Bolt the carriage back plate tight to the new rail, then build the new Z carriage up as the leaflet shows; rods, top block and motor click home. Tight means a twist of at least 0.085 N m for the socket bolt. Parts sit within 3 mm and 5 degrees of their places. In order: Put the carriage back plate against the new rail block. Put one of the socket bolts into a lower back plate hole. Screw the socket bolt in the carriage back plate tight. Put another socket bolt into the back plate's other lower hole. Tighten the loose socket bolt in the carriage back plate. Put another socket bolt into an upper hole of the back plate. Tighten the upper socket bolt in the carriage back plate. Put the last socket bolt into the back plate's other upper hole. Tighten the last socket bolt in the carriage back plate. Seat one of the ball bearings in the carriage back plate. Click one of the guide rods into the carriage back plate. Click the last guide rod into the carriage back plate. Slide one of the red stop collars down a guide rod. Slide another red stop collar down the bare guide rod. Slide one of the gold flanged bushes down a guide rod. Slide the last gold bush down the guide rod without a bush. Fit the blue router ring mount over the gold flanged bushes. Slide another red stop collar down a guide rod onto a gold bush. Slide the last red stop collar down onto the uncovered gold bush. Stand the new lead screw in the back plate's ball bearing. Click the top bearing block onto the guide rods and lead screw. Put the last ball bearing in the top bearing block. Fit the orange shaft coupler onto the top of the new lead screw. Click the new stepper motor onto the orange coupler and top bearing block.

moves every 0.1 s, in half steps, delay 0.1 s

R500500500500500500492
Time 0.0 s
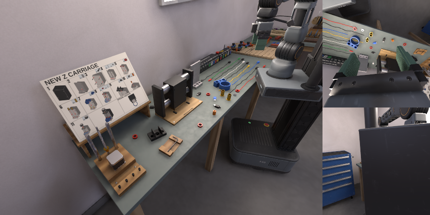C537 R617567451501600500471501404094e689516496

R490506512500496500500
R473514533500488500479
R454524554500478500500
R442530572500470500479
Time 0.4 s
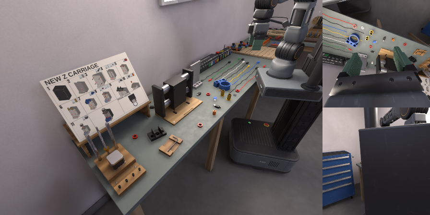C537 R613569456501600500477500403077e688516496

R437536578500466500500
R437538580500464502484
R435540579500464502500
R435540579502464502486
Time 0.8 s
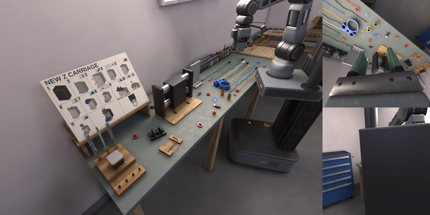C537 R599578474501600500505500400048e680518497

R433542577502464500500
R433542577500464500493
R433540579500464502500
R433540579500464502500
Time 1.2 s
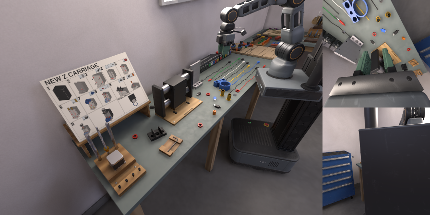C537 R585587491501600500531499405032e668522500

R433540579502466502500
R433542579502466502500
R435542579500468502500
R435544577500468500500
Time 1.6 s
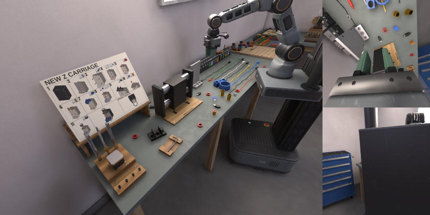C537 R571595507500600500553500415032e655529505

R435546577500470500500
R435546577502470502500
R445544565502476502500
R459540549500482502500
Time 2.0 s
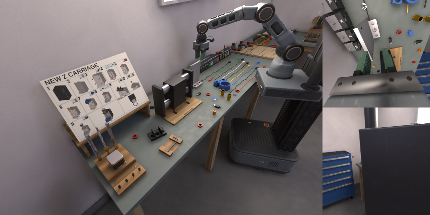C537 R559605523501600500569500428032e641541511

R476528528500490502500
R490512512
R498502500
R500500498500500500500
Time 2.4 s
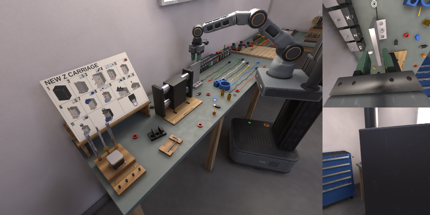C537 R556609527500600500573500431032e638545513

hold
hold
R500512498
R501530496
R501544496500498500500
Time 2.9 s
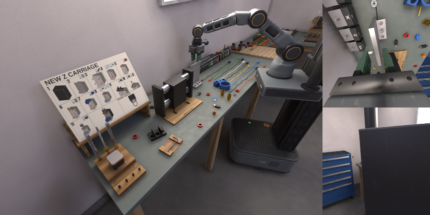C537 R556610527500600500573500431032e638545513

R500546498
R500534498
hold
hold
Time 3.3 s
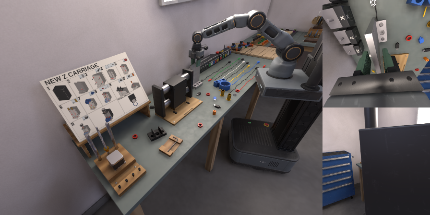C537 R556618526500600500573500432032e637547513

R500498502500500500468
hold
hold
R500500500
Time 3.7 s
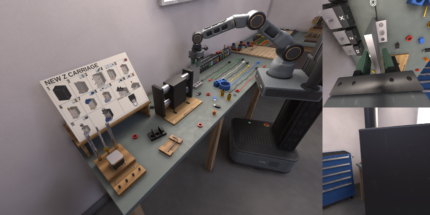C537 R556618526500600500573500432032e637547513

hold
hold
hold
hold
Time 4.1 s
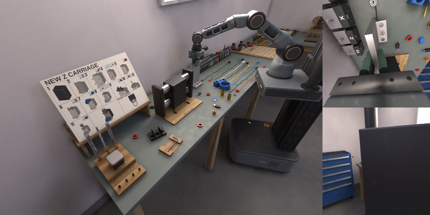C537 R556618526500600500573500432012e637547513

hold
hold
R505482503
R513464508
R536452527
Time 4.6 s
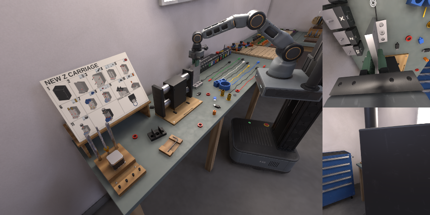C537 R557616527501600500573499432012e638545513

R560452547
R576460561500504500500
R581468565500506500500
R585474564500506500500
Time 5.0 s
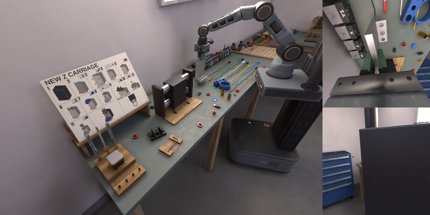C537 R569610536500600500572500431012e646537516

R585474566500506500500
R585476566500508498500
R583478564500508498500
R574478558500508500500
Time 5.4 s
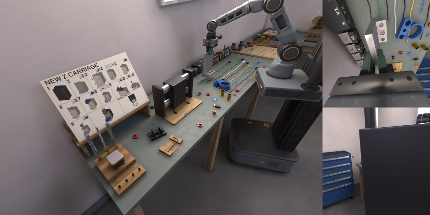C537 R589606552500600500568500427012e662526519

R567478553500508500500
R567480553500508500500
R573480556500508500500
R580478559
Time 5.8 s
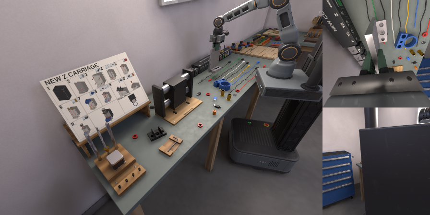C537 R602603561500600500564500423012e669523520

R582478558
R570482548
R552484533
R527488516
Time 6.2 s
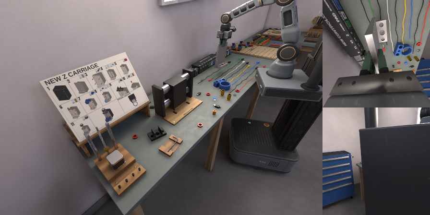C537 R619600573500600500563500423012e679520521

hold
R500494500
hold
hold
B494500503
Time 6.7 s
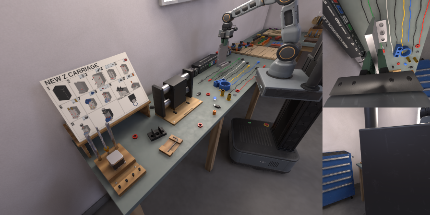C537 R620599574500600500563500423012e679520521

B483500507
B471500514
B460499519
B451499524
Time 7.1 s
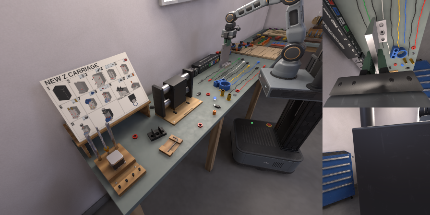C537 R626599569500600500565500424012e685520518

B443499526
B437498528
B433498530
B433498530
